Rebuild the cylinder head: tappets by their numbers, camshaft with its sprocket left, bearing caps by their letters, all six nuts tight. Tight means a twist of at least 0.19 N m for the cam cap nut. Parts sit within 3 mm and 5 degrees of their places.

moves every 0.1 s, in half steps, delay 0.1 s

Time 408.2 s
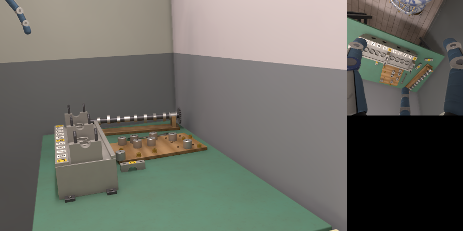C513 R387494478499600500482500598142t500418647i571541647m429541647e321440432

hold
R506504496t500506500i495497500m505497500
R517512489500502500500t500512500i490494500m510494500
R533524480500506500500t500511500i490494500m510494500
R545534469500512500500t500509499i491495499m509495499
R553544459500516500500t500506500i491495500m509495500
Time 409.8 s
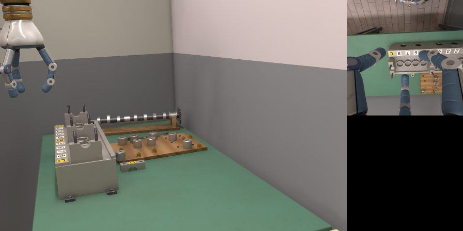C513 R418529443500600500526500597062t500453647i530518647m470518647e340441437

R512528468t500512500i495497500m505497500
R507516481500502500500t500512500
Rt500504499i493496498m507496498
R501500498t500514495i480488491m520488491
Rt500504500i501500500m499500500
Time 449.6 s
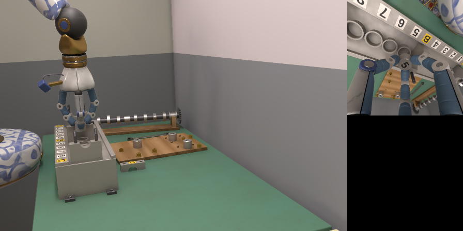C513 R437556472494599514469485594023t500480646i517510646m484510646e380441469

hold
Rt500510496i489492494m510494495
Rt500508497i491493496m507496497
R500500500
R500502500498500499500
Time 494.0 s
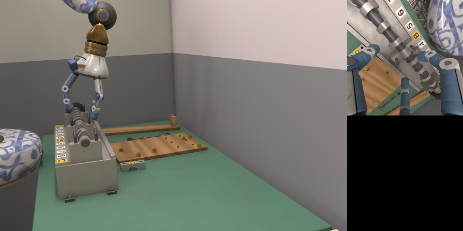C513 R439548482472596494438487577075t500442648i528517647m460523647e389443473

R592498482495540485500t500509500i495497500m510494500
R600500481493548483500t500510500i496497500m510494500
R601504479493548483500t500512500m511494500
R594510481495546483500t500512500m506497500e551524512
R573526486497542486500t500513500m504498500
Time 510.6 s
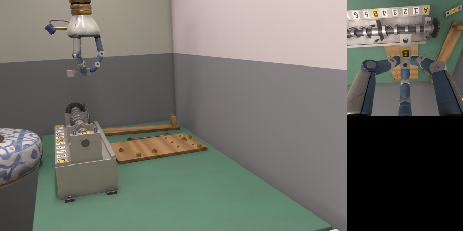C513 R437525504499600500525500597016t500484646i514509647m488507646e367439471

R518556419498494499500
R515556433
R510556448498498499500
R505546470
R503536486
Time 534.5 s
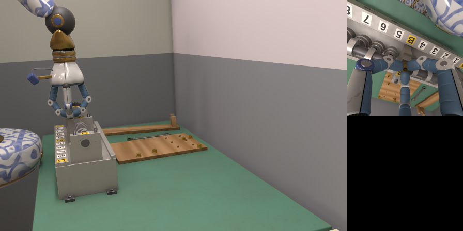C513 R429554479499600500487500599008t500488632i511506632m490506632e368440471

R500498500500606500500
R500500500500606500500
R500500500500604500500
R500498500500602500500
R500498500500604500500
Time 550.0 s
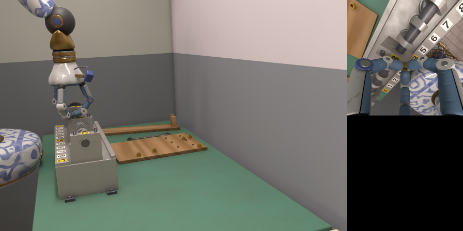C513 R429554479500600500410500457011t500486632i512506633m488506633e367440473

R500500500500410500500t500498500
R500500500500400500500i502501500
R500500500500398500500m499501500
R501498498500398500500t500499500
R501498498500396500500
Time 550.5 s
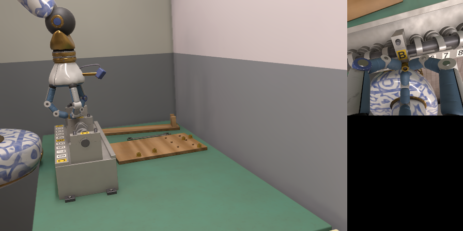C513 R430554479499600500467500405016t500484632i514508633m486508633e367440473

R500500500500396500500
R500500500500396500500
R500500500500396500500
R500500500500398500500
R500500500500398500500
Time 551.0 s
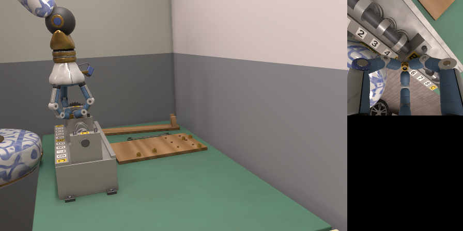C513 R430554479499600500561501421017t500483632i514508633m486508633e367440472

R500500500500398500500
R500500500500398500500
R500500500500398500500
R500500500500398500500
R500500500500398500500
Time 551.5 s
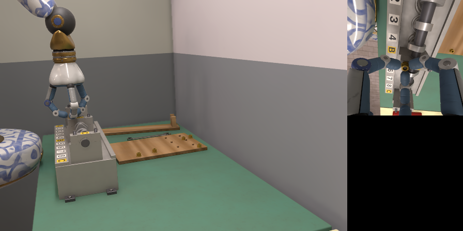C513 R430554479499600500600501506017t500483632i514508633m486508633e367440472

R500498500500398500500
R500498500500396500500
R500500500500398500500
R500500500500398500500
R500500500500396500500
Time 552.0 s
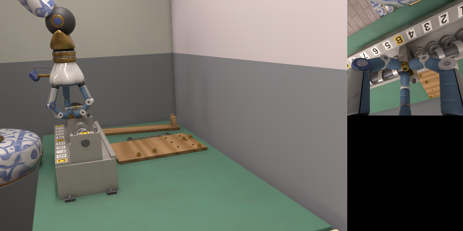C513 R430554479499600500551500586017t500483632i514508633m486508633e368440471

R500500500498398499500
R500500500498398499500
R500500500500398500500
R500500500500396500500
R500498500500402500500t500503501i497499500m502499500
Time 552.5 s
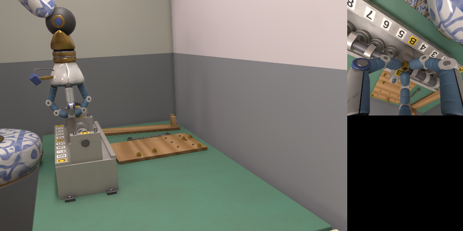C513 R430554479499600500457500590017t500483632i514508633m486508633e368440471

R500498500500426500500t500505501i495498500m504498500
R500500500500454500500t500505500i495497500
R500500500500478500500t500505500i495497500m504497500
Rt500500499i499499499m501500500
Rt500502498i496498496m503498497
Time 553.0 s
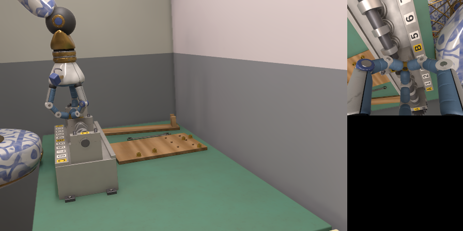C513 R430554479499600500414499551009t500488633i511506634m489506633e368440470

Rt500504496i494496494m506497495
R500500500500502500500t500505497i493496495
R500500500500514500500t500504498i495496496m505498497
R500500500500534500500t500502499i496497498m504498498
R500498500500564500500
R500498500500590500500i495498497
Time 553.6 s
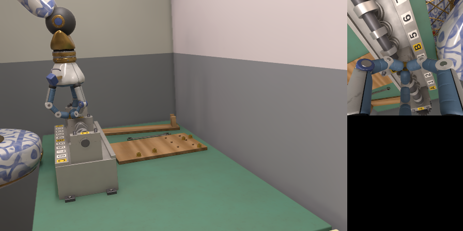C513 R430554479499600500421499561008t500488632i511506632m490506632e368440470

R500500500500602500500t500503498m504497497
R500500500500604500500t500504498i494497496
R500500500500604500500t500504497i493497495m505496496
R500500500500606500500
R500500500500604500500m505497496
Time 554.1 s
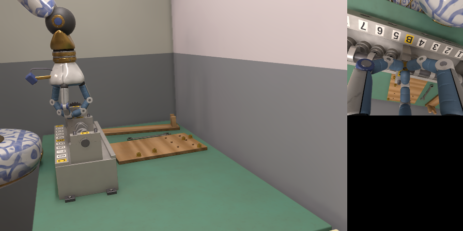C513 R430554479499600500502500600008t500488632i510506633m490506632e368440471

R500498500500604500500i494497496
R501498498500604500500
R500500500500606500500
R500500500500604500500
R500498500500604500500
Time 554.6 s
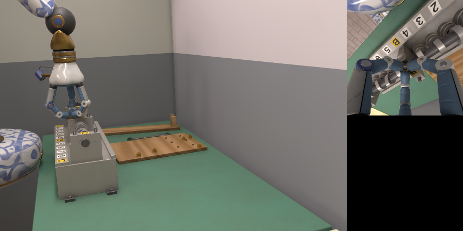C513 R430554479499600500585501553008t500488632i510506632m490506632e368440471

R500498500500606500500
R500500500500604500500
R500500500500604500500
R500498500500606500500
R500498500500604500500
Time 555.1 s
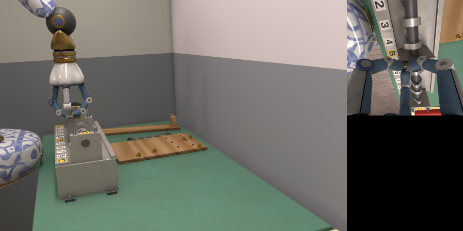C513 R429554479499600500590501457008t500488632i510506632m490506632e368440471

R500498500501604498500
R500498500501606498500
R500500500500604500500
R500500500500604500500
R500498500500604500500
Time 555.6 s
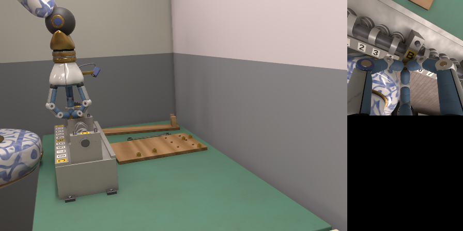C513 R429554479499600500514500401008t500488632i510506632m490506632e368440472

R500498500500604500500
R500500500500604500500
R500498500500606500500
R500498500500598500500t500503498i495498497m504497497
R500498500500566500500t500501499i498499499m501499499
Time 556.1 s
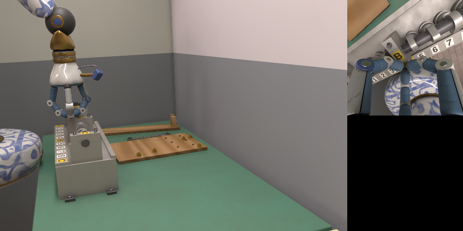C513 R429554479499600500424500434008t500488632i510506632m490506632e367440472

R500498500500528500500t500499500i501500500m499500500
R500500500500496500500t500499500i501501500m499501500
R500500500500470500500t500498500i501501500m498501500
R500500500500438500500t500497500i502501500m498501500
R500500500500410500500m498501500
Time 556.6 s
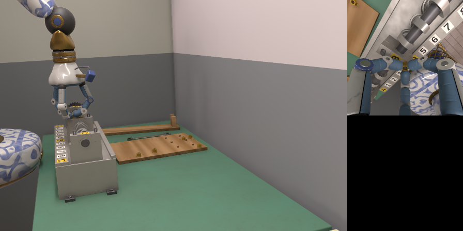C513 R429554479499600500413500451011t500486632i512507633m488507632e367440472

R500500500500398500500
R501498498500398500500i501501500
R500498500500396500500
R500500500500396500500t500499500m499500500
R500500500500396500500
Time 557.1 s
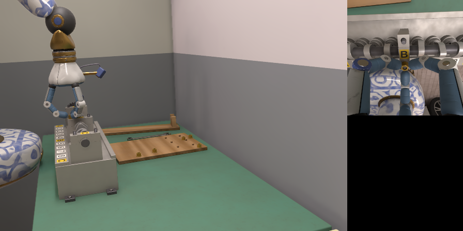C513 R430554479499600500487500401016t500484632i514508633m486508632e367440472

R500500500500398500500
R500500500500398500500
R500500500500398500500
R500500500500396500500
R500500500500396500500
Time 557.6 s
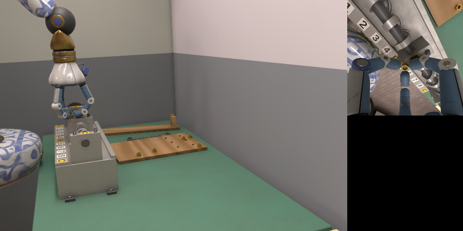C513 R430554479499600500575501434017t500483632i514508633m486508632e367440471

R500500500500398500500
R500500500500398500500
R501498498500396500500
R500498500500396500500
R500500500500398500500
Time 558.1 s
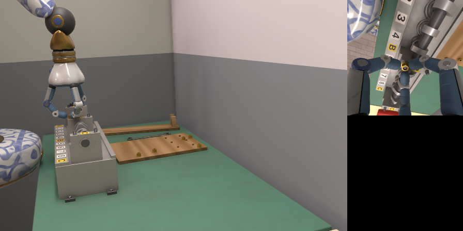C513 R430554479500600500597500526017t500483632i514508633m486508632e367440471

R500500500499398502500
R500500500499398502500
R500500500500396500500
R500500500501396498500
R500500500500398500500
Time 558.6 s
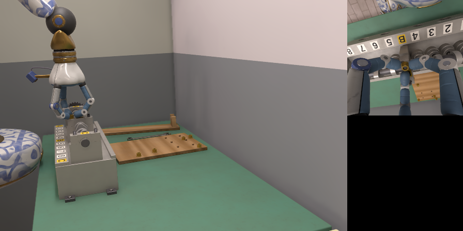C513 R429554479499600500532500595017t500483632i514508633m486508632e368440470

R500500500500398500500
R502500501500396500500
R500498500500396500500
R500498500500402500500t500503500i497498499m502499500
R500500500500428500500t500505500i495497499m504498500
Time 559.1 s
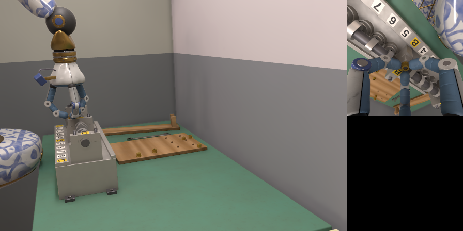C513 R430554479499600500439499579017t500483632i514508633m486508632e368440470

R500500500500454500500
R500500500500478500500t500504500i498499500m504498500
Rt500499500i501500500m502499500
Rt500501499i497498498m503499498
R500500500500500500500t500503497i495496496m504498496
Rt500503498m504498497
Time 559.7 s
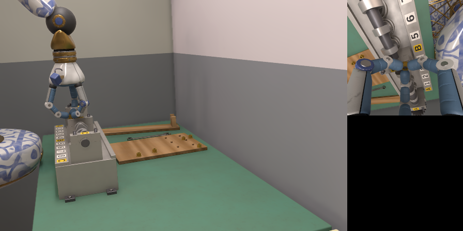C513 R430554479499600500413499550009t500488632i510506632m489506632e368440470

R500500500500502500500t500504498i494496496m505497497
R500500500500516500500t500506496i491494493m509495494
R500500500500532500500t500508495i488493491m511494492
R500500500500548500500
R501500498500558500500
R500500500500562500500t500509495i487493491m512494491
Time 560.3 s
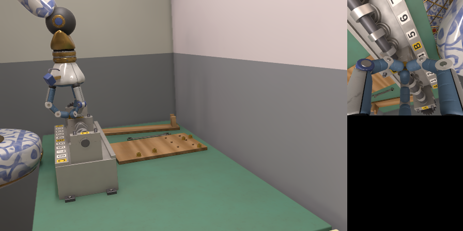C513 R429554479499600500427499568007t500488632i510506632m490505632e368440470

R500500500500564500500t500510494i486491489m514493489
R500500500500564500500t500509494i487492490m513493490
R500500500500564500500t500508495i488493491m511494492
R500500500500564500500t500508494i487493490m512493491
R500500500500488500500t500509493i485492488m512492489
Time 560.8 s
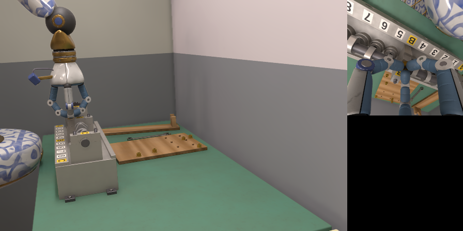C513 R430554479499600500478500598007t500489632i511505632m490506632e368440470

Ri485493488
hold
hold
hold
R500500500500510500500t500511492i484491486m516491486
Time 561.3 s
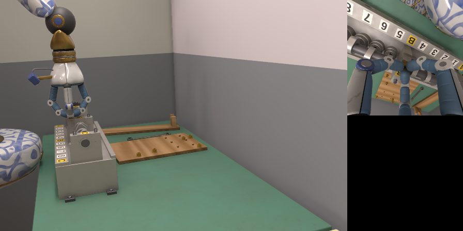C513 R429554479499600500473500596007t500489632i510506632m490505632e368440470

R500500500500520500500t500517486i477487477m523487477
R500500500500524500500t500518485i476486475m524486476
R500500500500524500500m524486475
R500500500500524500500
R500500500500524500500t500517486i477487477m523487477
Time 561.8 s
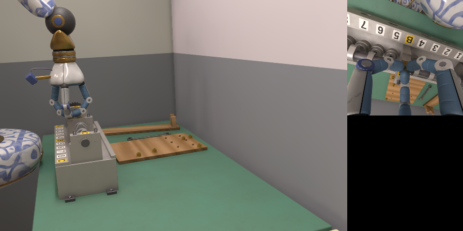C513 R429554479499600500491500600007t500489632i509506632m490505632e368440470

R500500500500522500500t500513490i481489483m519490483
R500500500500522500500i482489484m518490484
R500500500500524500500
R500500500500524500500
R500500500500522500500
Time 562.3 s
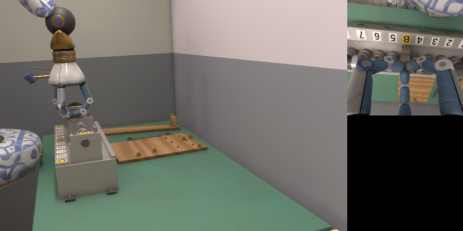C513 R429554479499600500513500599007t500489632i509506632m490505632e368440470

R500500500500522500500
R500500500500524500500t500515489i480488481m520489481
R500500500500522500500t500517487i478487478m522488478
R500500500500512500500t500518485i476486475m524487475
R500500500500504500500
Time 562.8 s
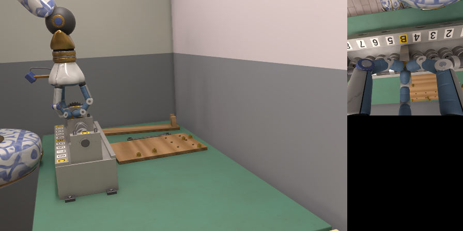C513 R429554479499600500533500594007t500489632i510506632m490506632e368440470

hold
hold
R500500500500508500500
R500500500500516500500
R500500500500520500500
R500500500500518500500
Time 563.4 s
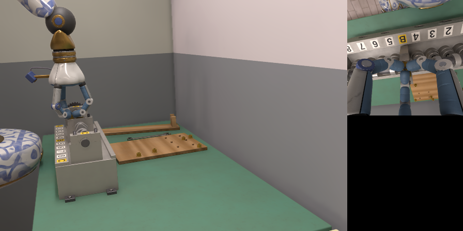C513 R429554479499600500539500592007t500489632i510506632m490506632e368440470

R500500500500510500500
hold
hold
R500500500500510500500
R500500500500518500500
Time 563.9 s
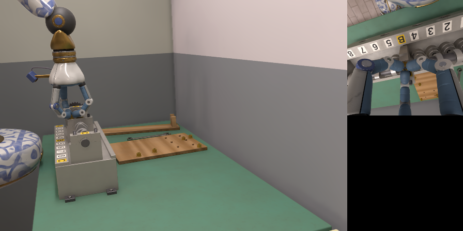C513 R429554479499600500546501589007t500489632i510506632m490506632e368440470

R500500500500518500500
R500500500500518500500
hold
hold
R500500500500502500500
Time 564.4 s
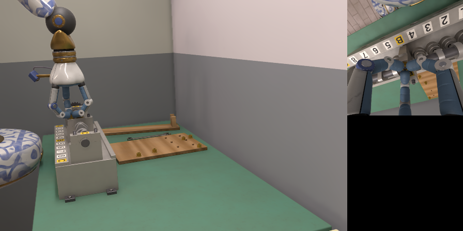C513 R429554479499600500557501582007t500489632i510506632m490506632e368440470

hold
hold
R500500500500508500500
R500500500500514500500
hold
hold
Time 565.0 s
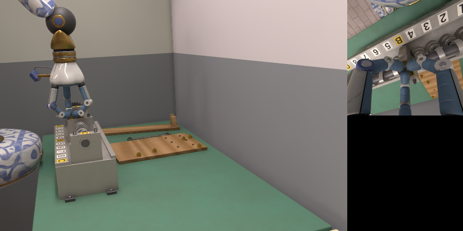C513 R429554479499600500562501578007t500489632i510506632m490506632e368440470

Rt500514489i480489482m519489482
Rt500505497i492496495m507496495
Rt500499500i500500501m499500500
Rt500498500i501501500m499501500
R500500500500502500500t500498500i502501500m498501500
Rt500498500i502501500m498501500
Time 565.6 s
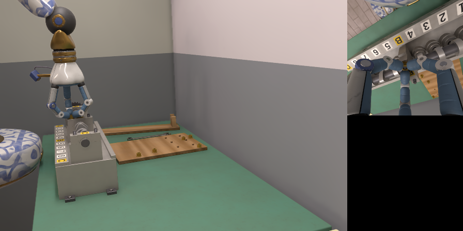C513 R429554479499600500563501578010t500487632i511506633m489506632e368440470

Rt500496500i503502500m497502500
Rt500497500
hold
Ri501501500
R502498501
R504486501
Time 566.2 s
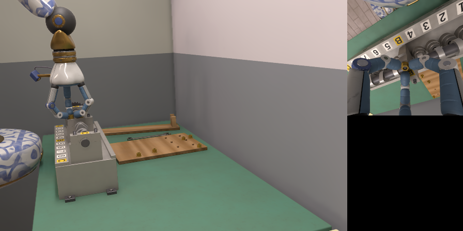C513 R429554479499600500563501578017t500483632i514508633m486508632e368440470

R511474504t500498500i502501500m499501500
R526472509500496500500
R546478514500492500500
R565494521500486500500
R577512528501480498500
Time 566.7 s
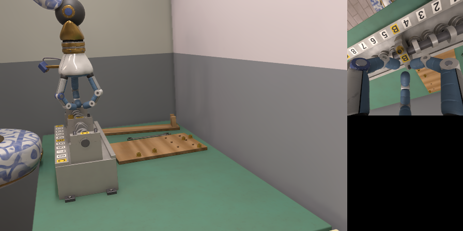C513 R437548481499600500559501580021t500482632i516509633m485509632e370440470

R579534528501478498500
R573552526501478498500
R570566525501476498500
R564572523501476498500
R562574522501476498500
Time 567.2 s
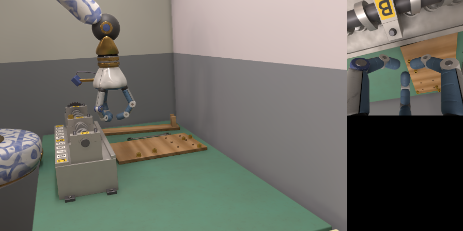C513 R458561488498600500541501591021t500481632i516509633m485509632e395445474

R560574522501476498500
R550572516501480498500
R538568514501484496500
R523556508501490496500
R511540504
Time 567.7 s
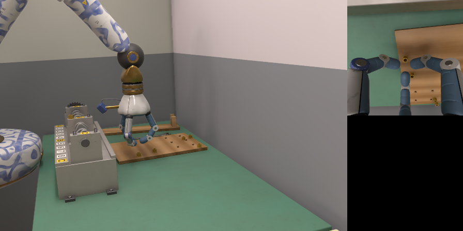C513 R471580492499600500524500597021t500481632i516509633m485509632e417458477

R504520501
R500506500
hold
hold
R500508500500502500500
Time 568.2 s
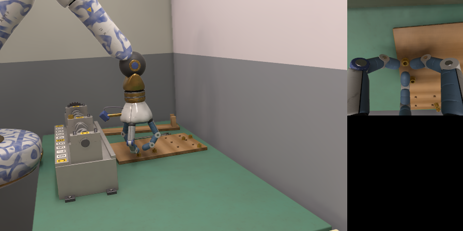C513 R472584492500600500523500597021t500481632i516509633m485509632e420461477

R500516500
R500518500500502500500
R500514500500502500500t500503500i497498499m502498500
R500508500t500505500i495497499m504497500
Ri495497500
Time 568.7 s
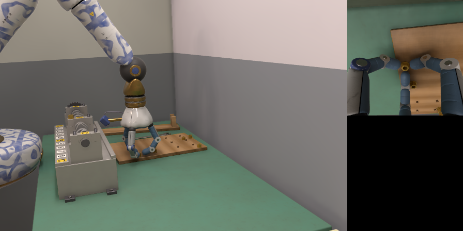C513 R472587492499600500525500597018t500483632i515509633m485508633e422462478

Rt500504500i496498500m504498500
Rt500504500i496498500m504498500
Rt500499500i500499500m504498500
Rt500500499i498498498m502499498
Rt500503498i495497496m504497496
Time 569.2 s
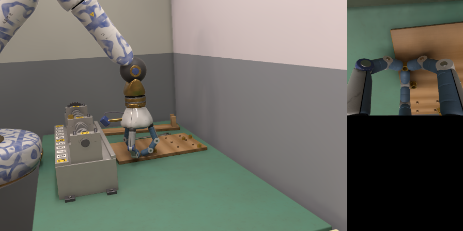C513 R472587492499600500525500597010t500486633i511506633m490506633e422463478

Rm503498497
Rt500503498
R500496500i496498498
R498482499500498500500
R494464498500492500500
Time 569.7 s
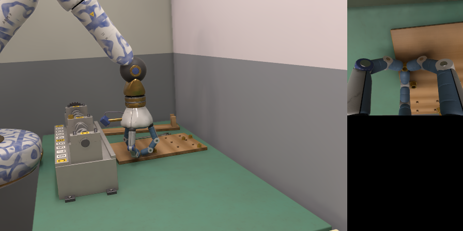C513 R472587492499600500525500597008t500487632i510506632m490506632e422462478

R487446495500470500500
R477438494500448500500
R472436490500436500500
R468438488499432502500t500503498i495497497m504498497
R466440488499432502500i495497496m505497496
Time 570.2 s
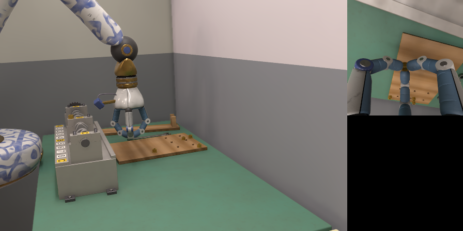C513 R467571491500600500484500599008t500487632i510506632m490506632e412454473

R464442487500432500500t500504498
R464442487500432500500
R462442486499432502500
R459448485499432502500i495497497
R453456483499432502500
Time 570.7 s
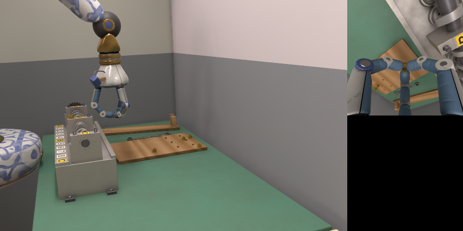C513 R456556487500600500427500569008t500487632i510506632m490505632e396445468

R445470482500438500500
R439484480500446500500
R449498482499466502500
R466508488499488502500
R483508494
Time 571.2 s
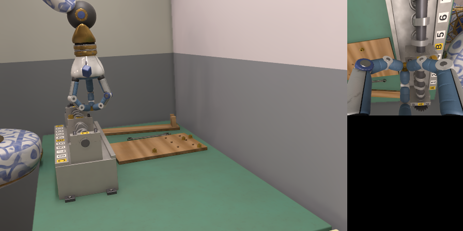C513 R442551483500600500404500529008t500487632i510506632m490505632e378441470

hold
R501498498499500502500
hold
hold
R499502502500510500500
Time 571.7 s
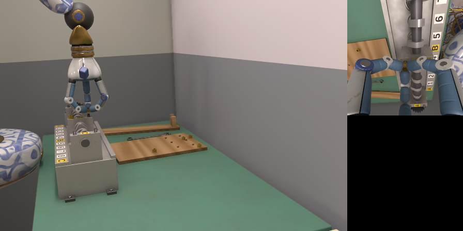C513 R441551482499600500404499529008t500487632i510506632m490505632e377440470

R497506501500518500500
R498506499500512500500
R500506500
R500506500
R500506500
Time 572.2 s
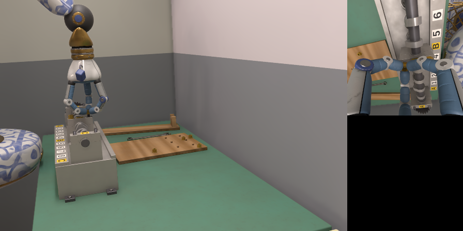C513 R440553483499600500407499537008t500487632i510506632m490505632e378441470

hold
hold
hold
R500500500500516500500
R500500500500536500500
R500500500500564500500
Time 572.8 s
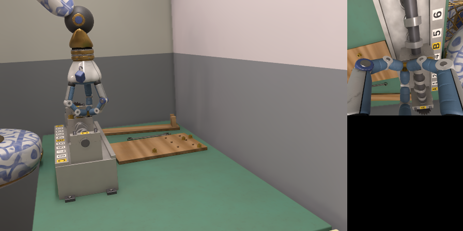C513 R440553483499600500409499541008t500487632i510506632m490505632e378441470

R500500500500590500500
R500498500501602498500
R500498500500604500500
R500498500500606500500
R501500498500606500500
